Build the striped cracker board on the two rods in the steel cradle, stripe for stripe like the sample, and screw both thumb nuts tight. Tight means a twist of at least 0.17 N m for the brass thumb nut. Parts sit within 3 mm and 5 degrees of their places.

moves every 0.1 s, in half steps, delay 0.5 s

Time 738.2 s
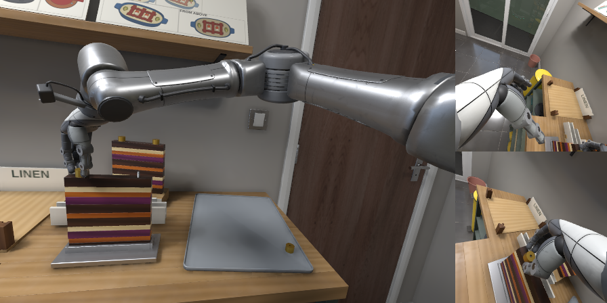C513 R424546364501600501415500553031t515527634i525574635m506575635r489575632e532486370 L410508289488559580586467537104t509510633i525388635m507387635r489387631e409478180

R503500503499398499500t501505500i500495500m500495500r500494500
R503498497496406499500t501508500i500496500m500492500
R503500494494442500500t500503500i500496500m500496500r500494500
R504498496497492500500t500502500i500501500m500496500
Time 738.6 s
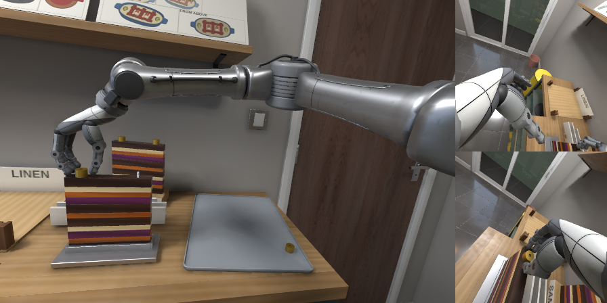C513 R425546364500600501403501475031t515527634i525574635m506575635r489575632e537493374 L410508289488559580586467538104t509510633i525388635m507387635r489387631e409478181

R506498500500552497500t500505499i500497499m500499500r500496500
R506498500500592497500t502518494i499490497m500496498
R505498497500604500500t503529489i498483495m500493497
R504498496500600503500t503528488i498483494e542448513
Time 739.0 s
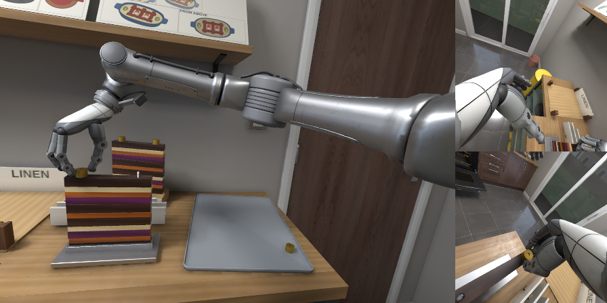C513 R424546365499600501433500426021t516532634i525570635m506568635r489569632e527501369 L410508289488559580586467538104t509510633i525388635m507387635r489387631e409478181

R503498494500598503500t502528488i498482493m500494498r500499500e520470505
R500498494500600503500t502527489i497481493r500498500e499498499
R497498495500606503500t502524491i497482494m500497500
R497498497500612500500t502522492i497484495m500499501
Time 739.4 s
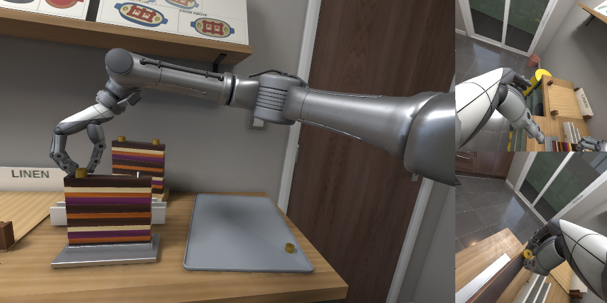C513 R425546365501600501409501459015t516536633i525568635m506565634r489565632e532499372 L410508289488559580587467537104t509510633i525388635m507387635r489387631e409478180

R497498497501614499500t501520493i498486496m500500501
R496498496503616500500t501516494i498488496m500501500e410492444
R497500495503616500500t500514496i498489497e405484432
R498500496501618499500t500511497i498490497m500501500
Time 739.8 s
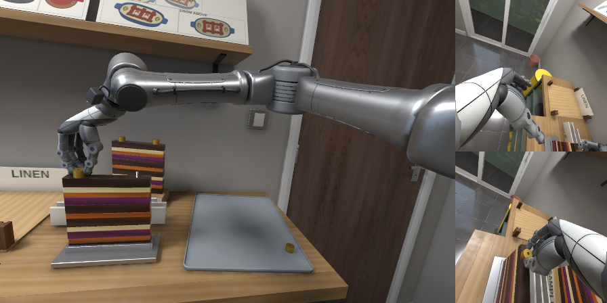C513 R425546364500600500404500528011t516537633i525568635m506561633r489563632e538492374 L410508289488559580586467538104t509510633i525388635m507387635r489387631e409478180

R499500499503618497500t500506499i499495499e397500408
R499502499501616496500t500501500i501500500m500500501e395488390
R501500499503592497500t500500499i500501500r500501500e418482400
R501498496501548499500t500500499m500501500
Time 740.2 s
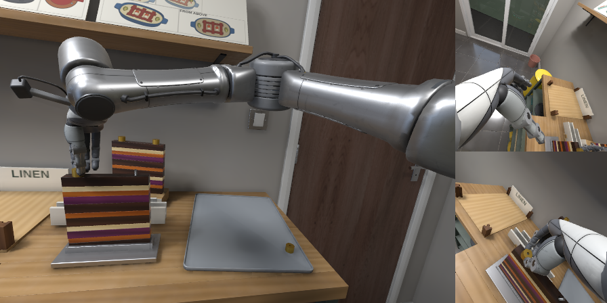C513 R425546364499600499464501593012t516537633i525569635m506562633r489563632e522490364 L410508289488559580586467538104t509510633i525388635m507387635r489387631e409478181

R504498498501514499500t500500499i499501499r500502500
R506498500t500499500i500501500m500501499r500502500
Rt499495500i500504500m500505500r500506500
R501498499500498500500t499493501i500506500m501510500r500509500
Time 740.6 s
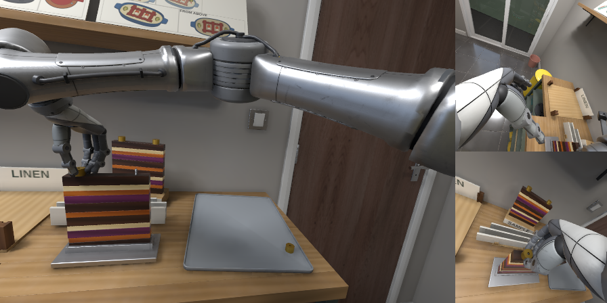C513 R424546364500600499539501592015t516535634i526570636m506563634r489563632e504487346 L410508289488559580586467538104t509510633i525388635m507387635r489387631e409478181

R501498499500464500500m501510501r500509500
R503496500500420500500i499502499m501508501e557474559
R504496501499392501500i499499499
R507498501499384501500t500499500i499498499
